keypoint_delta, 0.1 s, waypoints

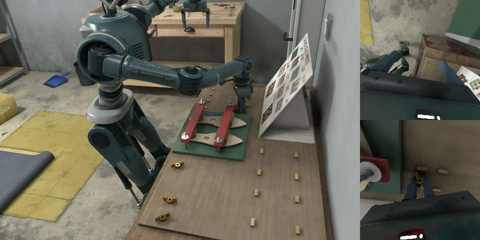R 214 706 1193, 0 100 0, -8 0 100, 16. L 47 443 1615, 0 100 1, 96 1 -27, 110. Base. Camera 730, -4 53 85, 100 8 0

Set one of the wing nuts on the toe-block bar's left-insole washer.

R500485501498501508499501490 L500500501501500497502501498 B500500500
